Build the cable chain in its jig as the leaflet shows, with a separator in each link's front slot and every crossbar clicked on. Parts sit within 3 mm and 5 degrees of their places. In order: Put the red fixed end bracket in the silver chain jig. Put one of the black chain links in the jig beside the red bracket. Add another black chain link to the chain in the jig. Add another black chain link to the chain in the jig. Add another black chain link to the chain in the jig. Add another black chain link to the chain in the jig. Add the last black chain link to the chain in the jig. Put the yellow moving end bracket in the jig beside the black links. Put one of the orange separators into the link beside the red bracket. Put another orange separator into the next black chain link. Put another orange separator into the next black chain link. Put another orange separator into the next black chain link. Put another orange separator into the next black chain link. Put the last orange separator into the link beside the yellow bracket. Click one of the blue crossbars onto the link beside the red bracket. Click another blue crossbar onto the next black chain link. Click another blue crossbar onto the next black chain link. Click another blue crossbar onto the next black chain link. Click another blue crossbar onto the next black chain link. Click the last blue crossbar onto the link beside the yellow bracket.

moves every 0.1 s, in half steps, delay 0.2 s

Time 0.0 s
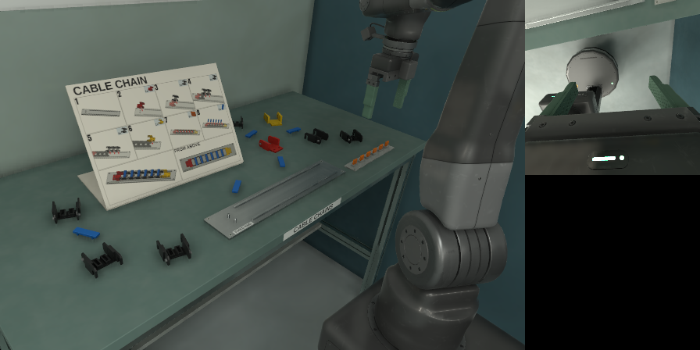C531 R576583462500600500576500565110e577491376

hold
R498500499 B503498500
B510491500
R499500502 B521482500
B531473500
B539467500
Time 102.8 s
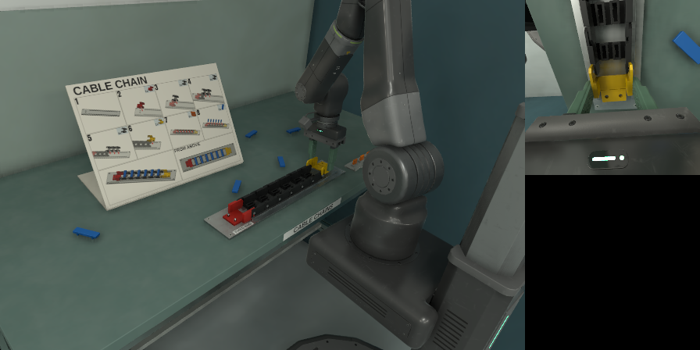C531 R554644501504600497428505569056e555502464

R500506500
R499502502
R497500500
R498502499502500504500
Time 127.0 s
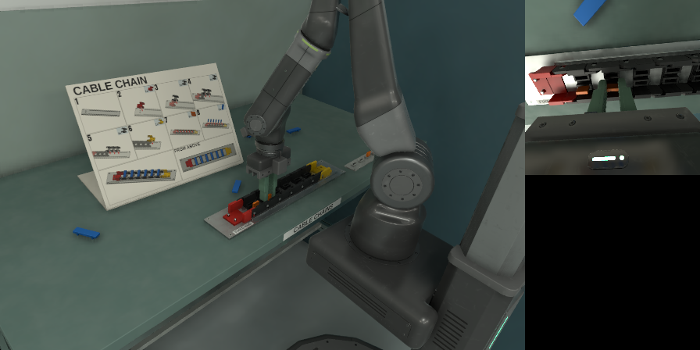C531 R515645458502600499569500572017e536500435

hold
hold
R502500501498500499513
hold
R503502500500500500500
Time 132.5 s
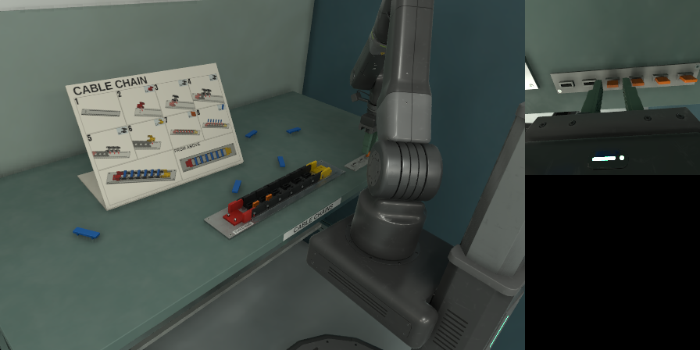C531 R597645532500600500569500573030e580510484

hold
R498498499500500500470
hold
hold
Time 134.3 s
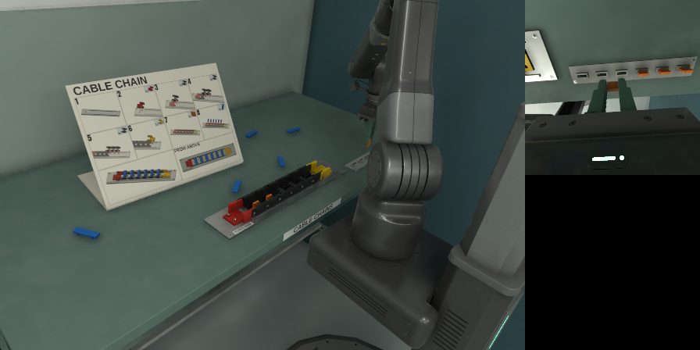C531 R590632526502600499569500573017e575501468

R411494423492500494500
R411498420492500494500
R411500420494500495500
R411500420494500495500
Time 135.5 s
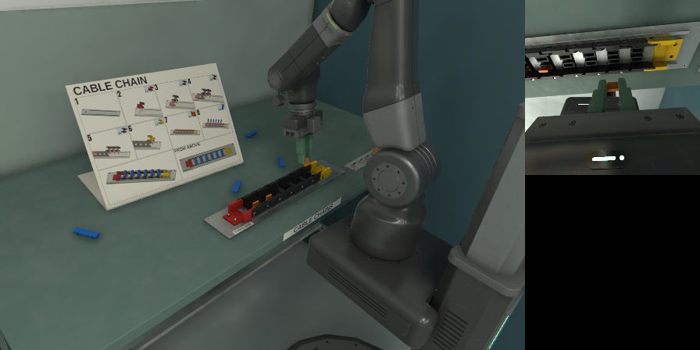C531 R535630477517597485569499573017e552496442

R457530464497502497500
R473536480
R486538488497500500500
R495534496
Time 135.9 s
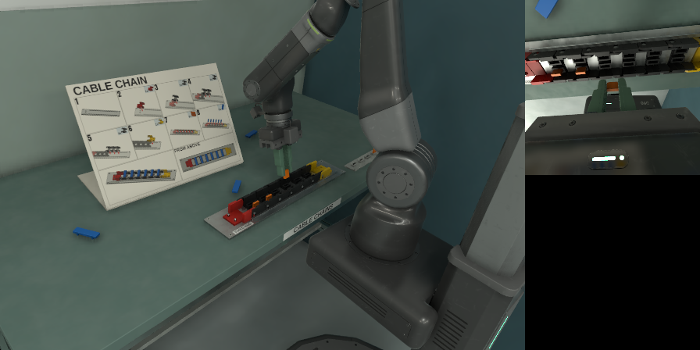C531 R524635467520596482569499572017e542499442

R500528500
R503518500
R501510498
hold
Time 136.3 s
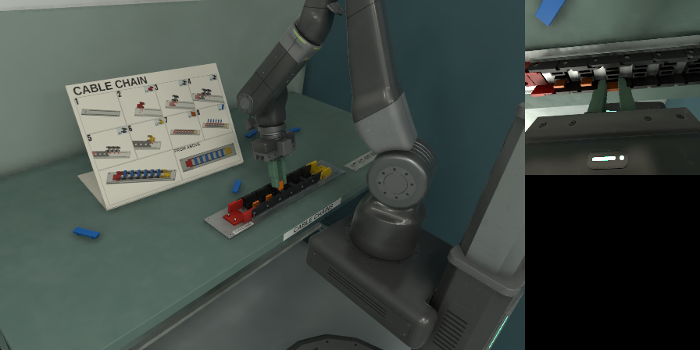C531 R523642467520596481569500572017e536502446

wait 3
R503500500
R504500501
hold
hold
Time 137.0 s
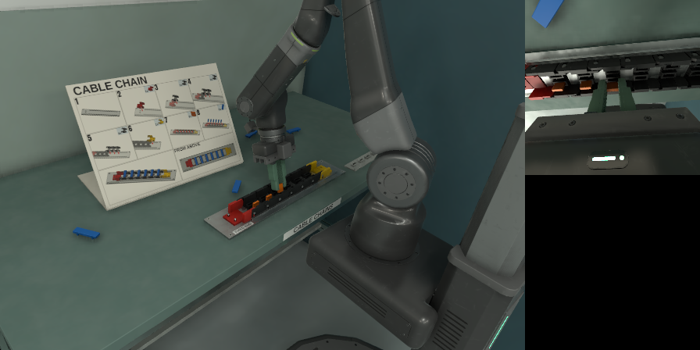C531 R523642467520596481569500572017e536503446

hold
R501500498
R501504498
R503506500
R502506501
R500506500
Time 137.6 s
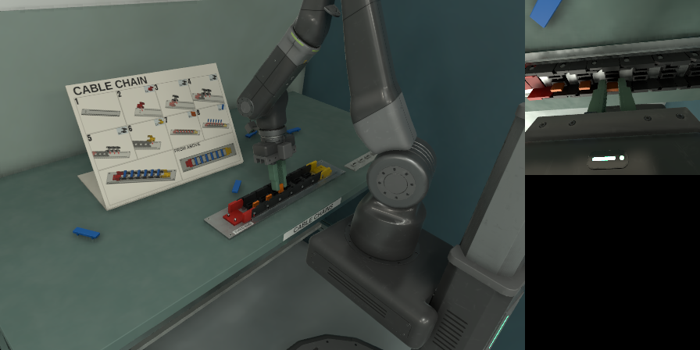C531 R523643467520596481569500572017e535503446

R499504502
R497502503502500501500
R497500503505500504500
R500500500509500511500
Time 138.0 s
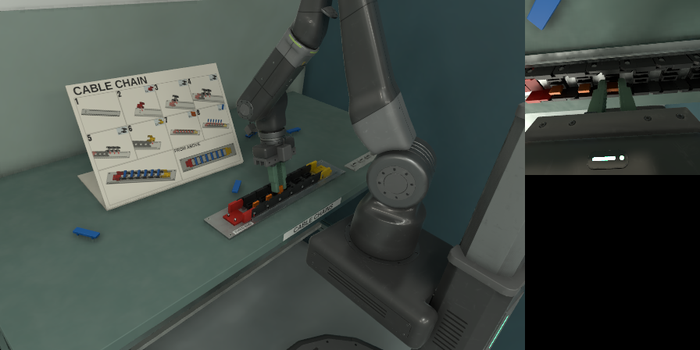C531 R522644467520596481569500572017e534504447

R500502500516500516500
R501502498519500518500
R503504497517500517500
R504506498516500516500
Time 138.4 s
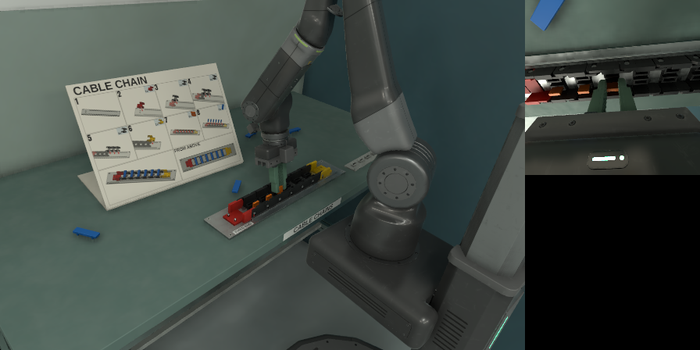C531 R523645467512599489569500572017e537501443

R504504498514500514500
R503502497508500509500
hold
R501502498500500500500
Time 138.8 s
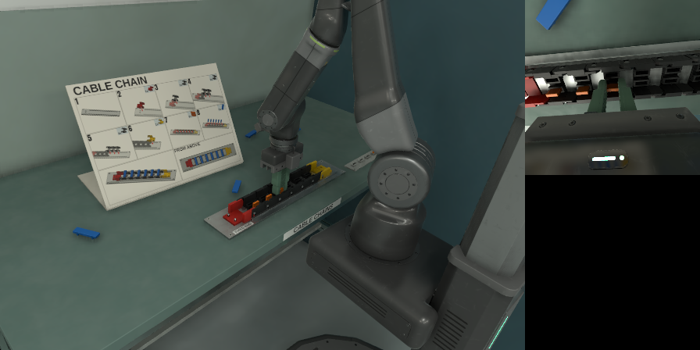C531 R523645466501600500569500572017e539500441

hold
hold
R500500500500500500500
hold
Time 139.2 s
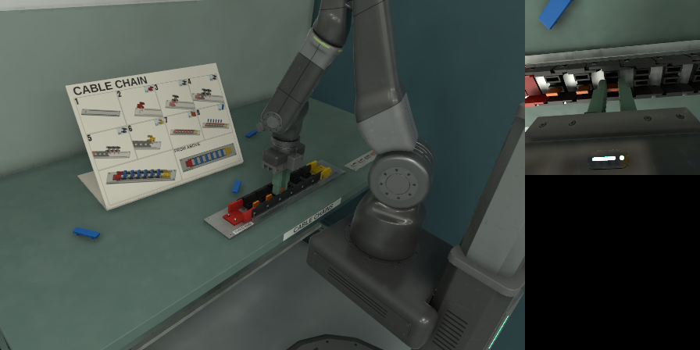C531 R523645466500600500569500572017e540500441

hold
hold
R503500500500500500513
hold
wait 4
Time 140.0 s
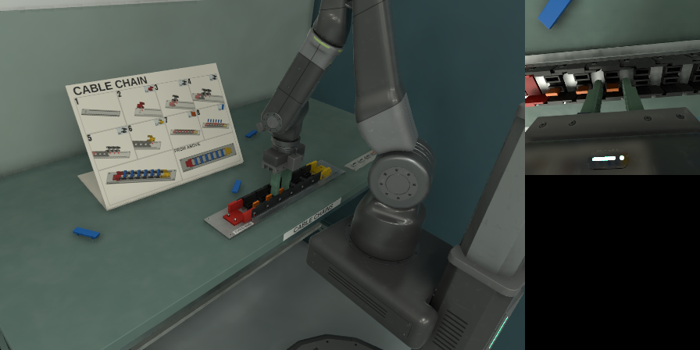C531 R523646466500600500569500572030e540500441

R501490498
R503480500
R506462502
R509450508
R523446519
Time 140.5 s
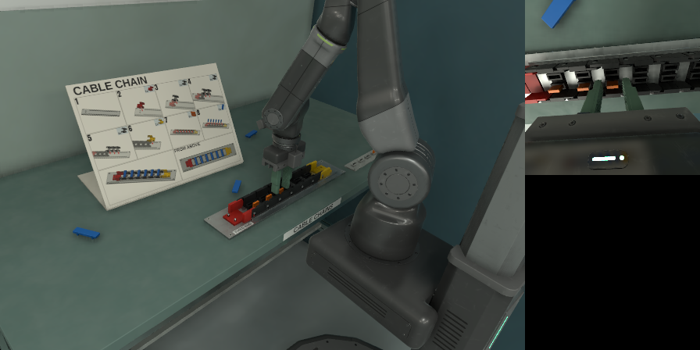C531 R523641467500600500569500572030e545497438

R541452535
R562464554
R577478570
R588492579
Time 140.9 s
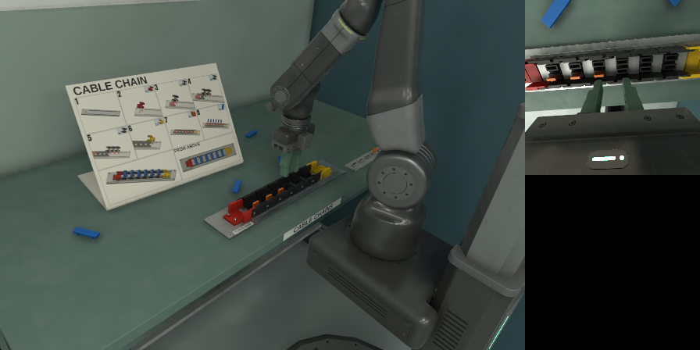C531 R532631474500600500569500572030e559493436

R594498581
R595500582
R594500584
R595502582
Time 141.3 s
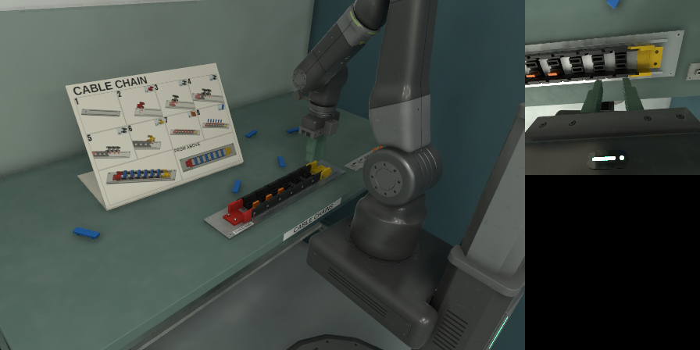C531 R550630491499600500569501572030e565493443

R595502582
R595502582
R594502584
R594506584
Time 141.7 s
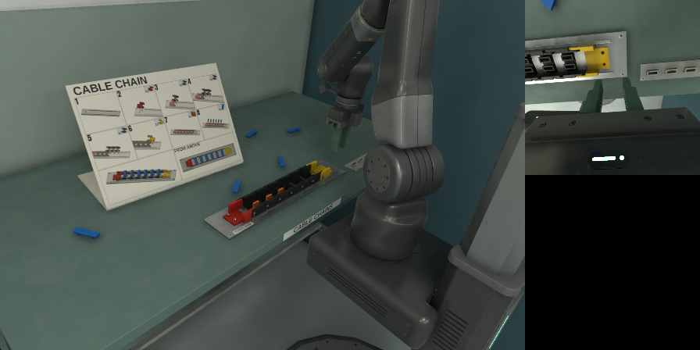C531 R573630511499600500569501572030e570496455

R594512581
R591520579
R585526573
R571526562
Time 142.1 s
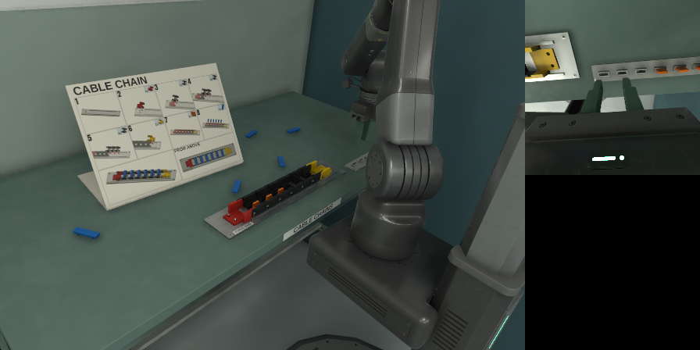C531 R590632526499600500569501572030e577502470

R555524549
R537516534
R523510519
R509504508
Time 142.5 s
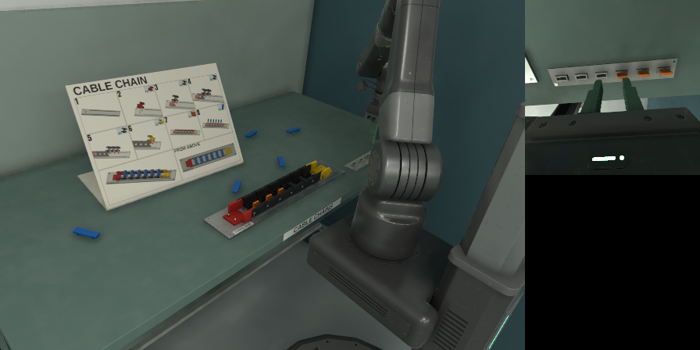C531 R603637538500600500569500572030e583508481

hold
hold
hold
hold
hold
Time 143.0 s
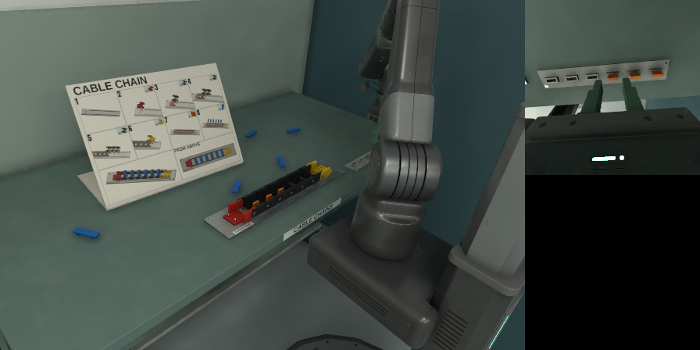C531 R603638539500600500569500572030e583509482

R498498496
hold
R497498497
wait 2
R501504498
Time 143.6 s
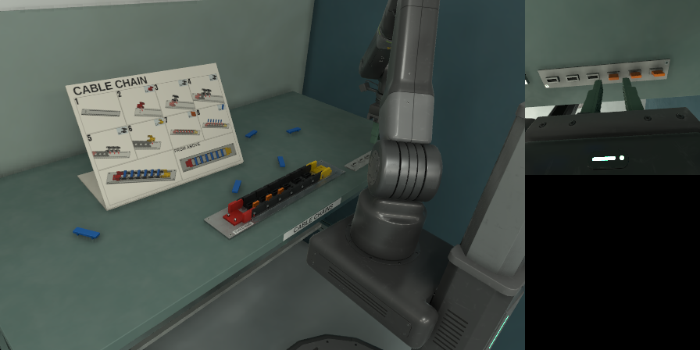C531 R603638539500600500569500572030e583508482

R501510498500502500500
R501518498
R501524498
R500528500
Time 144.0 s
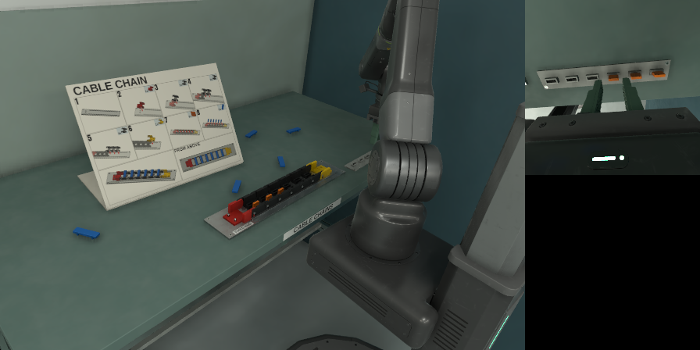C531 R603639539500600500570500572030e583510484

R500528500
R500522497
R500512497
R500506497
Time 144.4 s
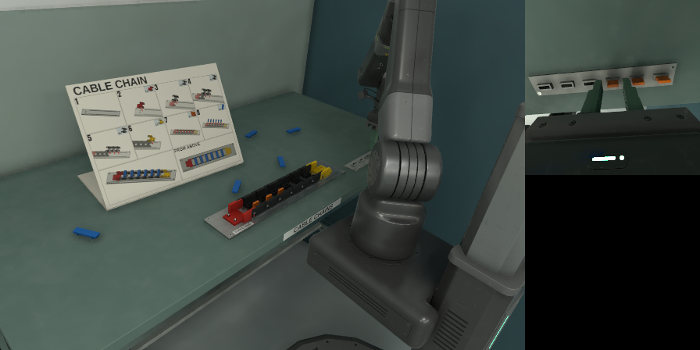C531 R604645539500600500570500572030e584513488

hold
hold
R498498499500500500470
hold
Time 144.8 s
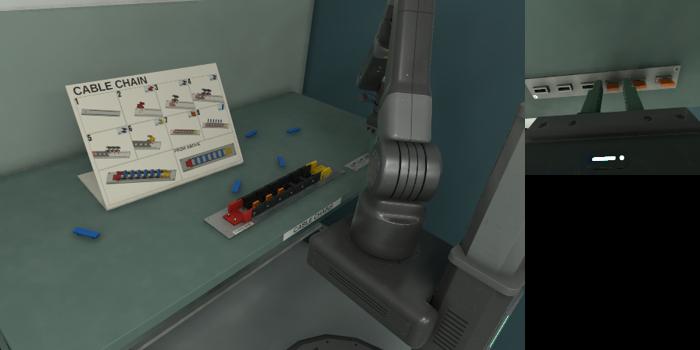C531 R604647539500600500570500572030e584513488

hold
hold
hold
hold
hold
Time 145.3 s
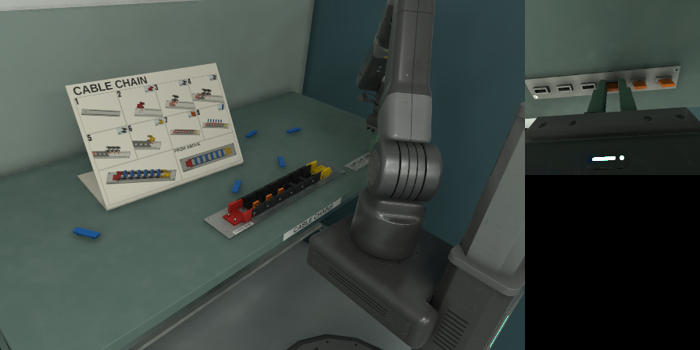C531 R603647539500600500570500572017e584513488

hold
R500488497
R500476497
R497460495
R491448489
R474442475498500499500
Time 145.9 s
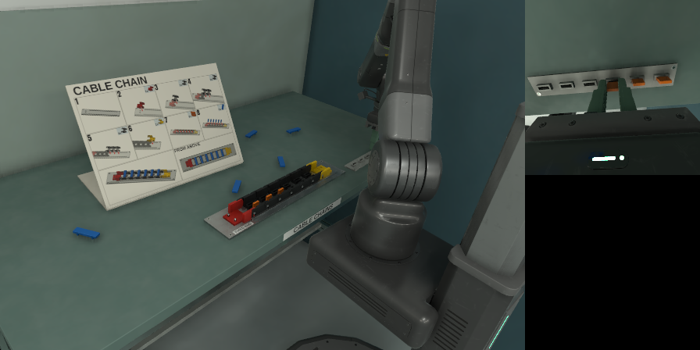C531 R603642539500600500570500572017e583511485

R455446460495500496500
R432458441494500495500
R415472427492500494500
R405486418492500494500
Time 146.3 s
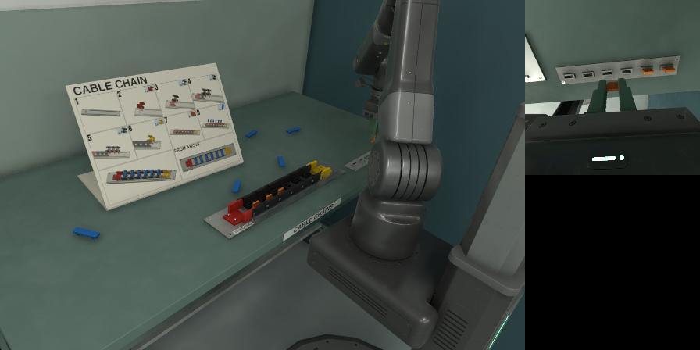C531 R594631531503600498570500572017e578503473

R401494412492498494500
R398498410492500494500
R398500410491500492500
R397500411491500492500
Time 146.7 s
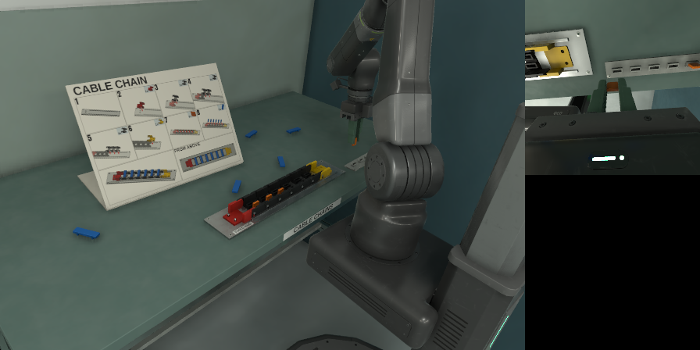C531 R574630513508599493570499572017e568498461

R397500411492500494500
R398498410491500495500
R400500411491500495500
R406506419491500495500
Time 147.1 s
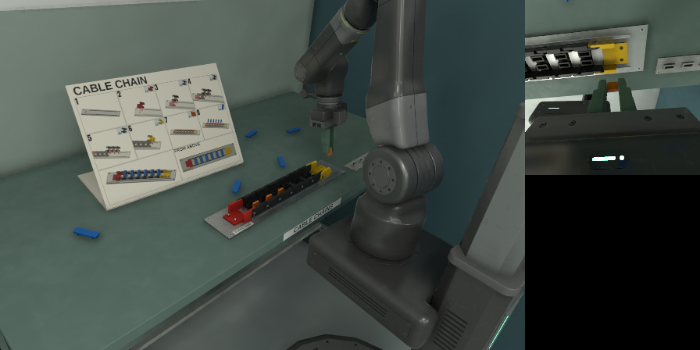C531 R552629494515598487569499572017e559496451

R417512428491500495500
R435520443493500496500
R451530459494500498500
R471536476
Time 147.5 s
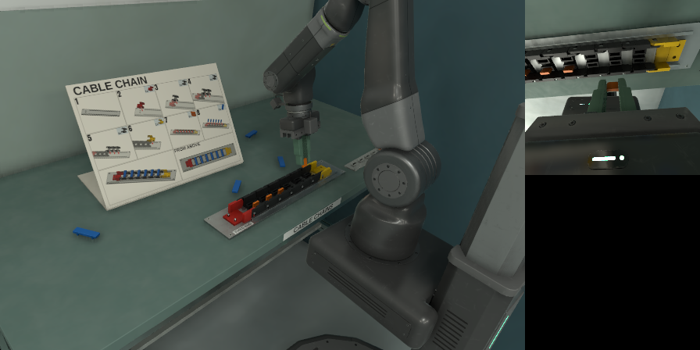C531 R535632478519597482569499572017e550497446

R485538487
R494534495
R498528499
R503518500
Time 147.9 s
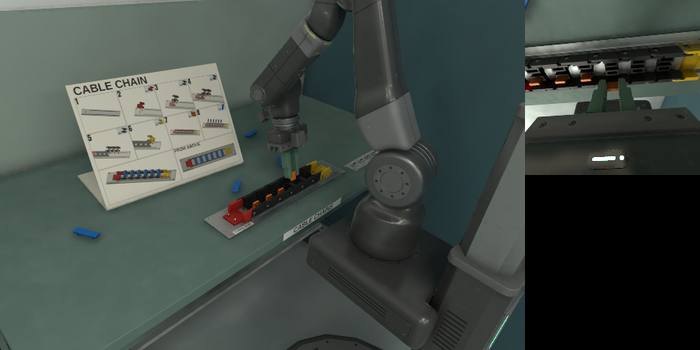C531 R530640475520596481569500572017e541501450

R503510500
hold
hold
hold
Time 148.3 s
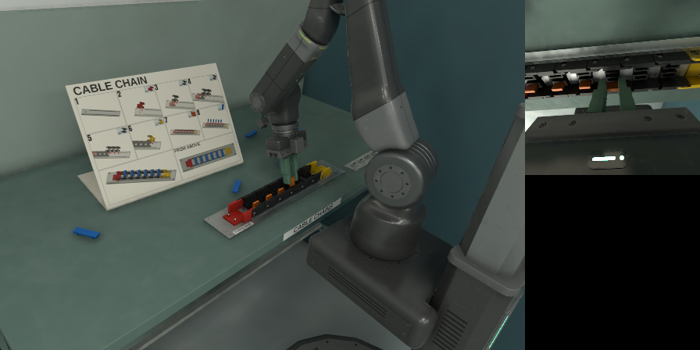C531 R531642475520596481569500572017e539502451

hold
hold
R502500501
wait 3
R501502498
R503504497
R503506497
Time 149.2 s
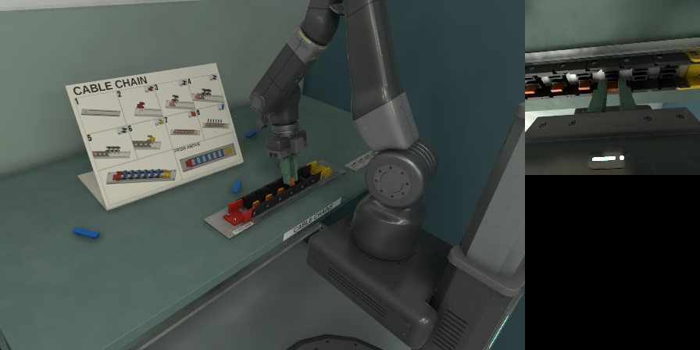C531 R531643475520596481569500572017e539503452

R503506500
R500506503
R497504503
R496500502502500501500
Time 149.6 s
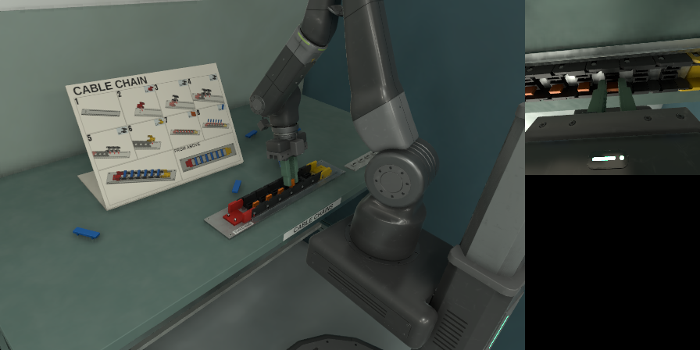C531 R531644475519596481569500572017e538503453

R499500502505500504500
R500500500509500508500
R500502500514500514500
R501502498517500520500
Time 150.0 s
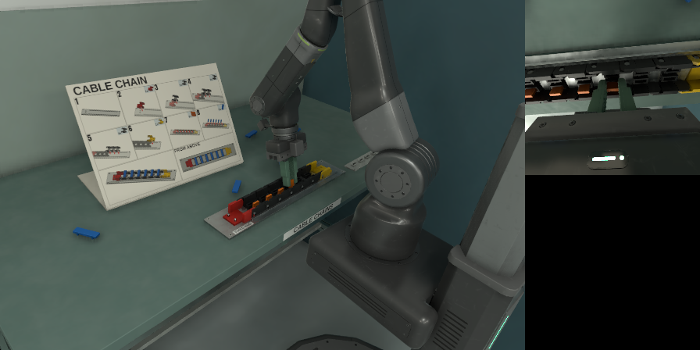C531 R531644475517597484569500572017e538503452

R501504498519500518500
R503506497516500516500
R503506497514500514500
R504502498508500509500
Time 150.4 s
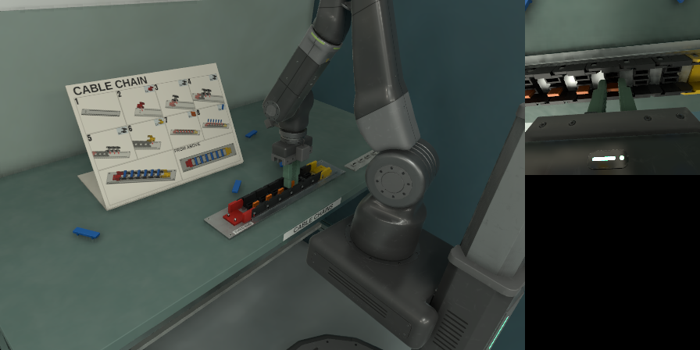C531 R531645475504600496569500572017e542500448

hold
R501502498500500500500
hold
hold
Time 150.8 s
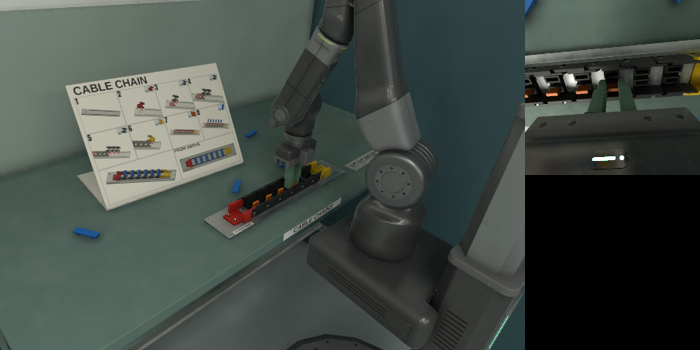C531 R531646475500600500569500572017e543500447

R500500500
hold
hold
hold
R501500498500500500513
